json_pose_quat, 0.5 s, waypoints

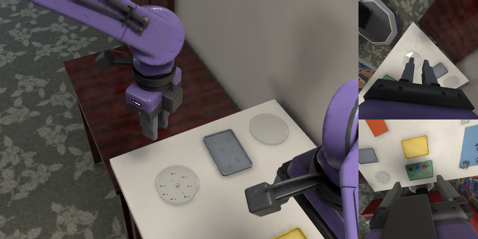R 548 -48 233, 0 0 -100, 0 -100 0, 94. L 474 256 143, -1 1 -100, 85 53 0, 24. Camera 317 -136 664, 30 57 -76, 90 -44 3
{"right": {"position": [0.548, -0.048, 0.233], "rotation": [0.000, 1.000, 0.000, 0.000], "gripper": 0.094}, "left": {"position": [0.474, 0.256, 0.143], "rotation": [0.004, -0.484, -0.875, -0.001], "gripper": 0.024}}

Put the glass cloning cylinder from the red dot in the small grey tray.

{"left": {"position": [0.495, 0.194, 0.050], "rotation": [0.000, -0.729, -0.684, -0.001]}}
